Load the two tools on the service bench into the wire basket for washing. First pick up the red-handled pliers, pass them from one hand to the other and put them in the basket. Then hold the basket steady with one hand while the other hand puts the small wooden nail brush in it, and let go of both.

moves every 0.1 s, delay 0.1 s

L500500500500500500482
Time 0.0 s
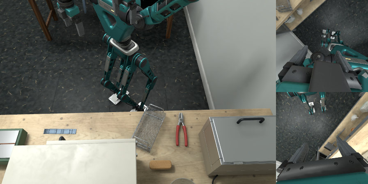C556 R423661452500600500573500431094e378626507 L485644452500600500427500569094e555610453

L502502497500496500500
L506504491500490500500
L510507484500482500500
L515509477500474500500
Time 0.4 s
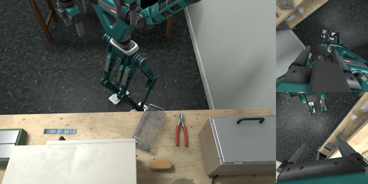C556 R423661452500600500573500431094e378626507 L486645449500600500420500561076e557611453

L518512472500468500500e514512504
L520514468500464500500e514512507
L521514467499463500500e512511508
L521514467499463500500e510509509
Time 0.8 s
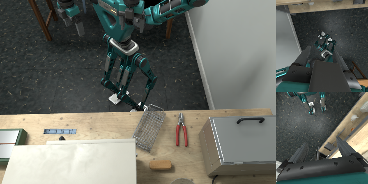C556 R423661452500600500573500431094e378626507 L496651435499600500400499508076e564618455

L521514467500462499500e507505510
L521514467500462499500e504501511
L521514466499462499500e504502506
L521515466499462500500e505506498
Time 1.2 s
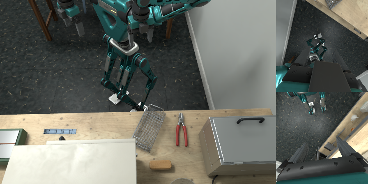C556 R423661452500600500573500431094e378626507 L505657421500600501412500453076e566619458

L521516466499462500500
L522516465499462499500
L522516466499463499500e500504494
L522516466499463500500e500505491
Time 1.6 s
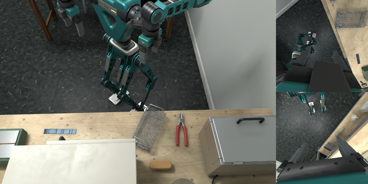C556 R423661452500600500573500431094e378626507 L514665406500600500451500413076e567621456

L522517465499462500500
L522518465500462499500
L522520465500462499500
L522523463499463500500
